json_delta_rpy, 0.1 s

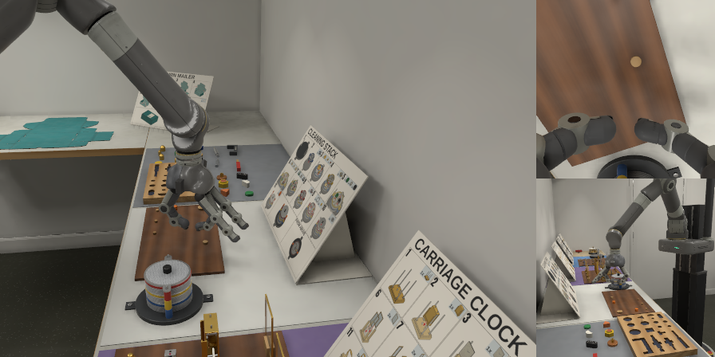R 573 -8 82, 0 -1 -100, 67 -75 0, 16, tips 0 -21 158, 30 124 157, 0 19 160, -30 121 160. Base. Camera 188 -901 613, 52 76 -38, 83 -56 2

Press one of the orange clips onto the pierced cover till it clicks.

{"arm": {"position": {"x": 16.5, "y": 19.5, "z": -3.8}, "rotation": {"roll": 0.2, "pitch": 0.0, "yaw": 0.5}, "grip": 0.12}}
